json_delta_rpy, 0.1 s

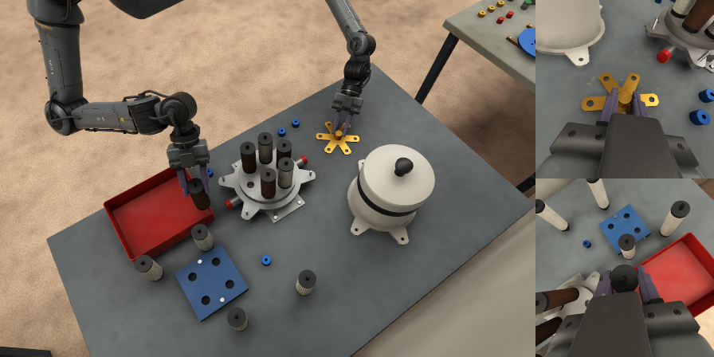R 478 -250 195, 52 -29 -80, -49 -87 0, 43. L 515 266 30, 44 -69 -57, -84 -54 0, 25. Base. Camera 913 -360 994, -38 30 -88, 63 78 -1

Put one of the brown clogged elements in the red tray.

{"right": {"position": {"x": -3.0, "y": -24.2, "z": -0.5}, "rotation": {"roll": 0.1, "pitch": 0.0, "yaw": -3.5}, "grip": 0.35}, "left": {"grip": 0.00}}
